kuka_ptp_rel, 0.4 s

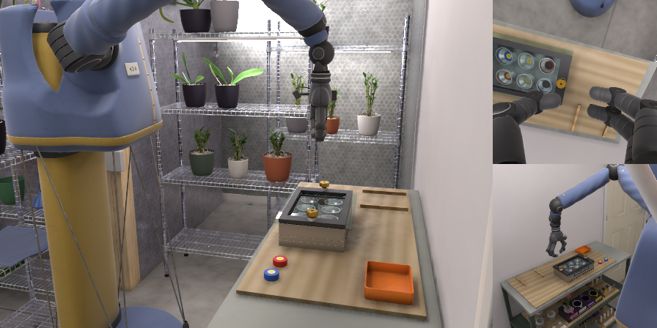R joints 118 19 -125 100 -61 22 73, 779 -57 248, 0 0 -100, -10 99 0, 40, tips 0 -32 159, 15 30 160, -15 30 160. Torso joints 760. Base. Camera 870 -1510 551, -21 94 -26, 98 22 -1

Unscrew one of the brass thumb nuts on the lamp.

PTP_REL {A1 -3.03, A2 1.84, A3 -0.53, A4 -2.39, A5 -0.75, A6 -2.18, A7 -4.56}
GRIP(39.5)
SET_torso({t1 1.0})
